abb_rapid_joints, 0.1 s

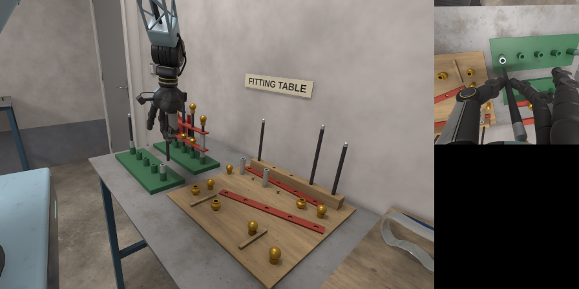R joints -33 31 15 108 -4 37 -41, 502 486 194, 0 13 -99, -1 99 13, 5, tips 0 -14 175, 30 99 175, 0 14 177, -30 103 173. Torso joints 576. Camera 219 -256 466, 52 78 -36, 84 -54 4
MoveAbsJ [-33.5,30.6,15.3,107.5,-4.3,37.3,-40.8], vmax, fine, tool0;
g_MoveTo 4.8;
Set_thumb [0.0,-14.1,175.0];
Set_index [30.3,99.1,175.1];
Set_middle [0.0,14.0,177.2];
Set_ring [-30.3,103.2,173.3];
Set_torso [576.2];

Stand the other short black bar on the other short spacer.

MoveAbsJ [-34.1,30.0,15.4,109.1,-4.3,36.3,-40.0], vmax, fine, tool0;
g_MoveTo 0.0;
Set_thumb [0.0,11.1,161.2];
Set_index [30.3,99.0,175.2];
Set_middle [0.0,-25.2,154.0];
Set_ring [-30.3,109.0,169.5];
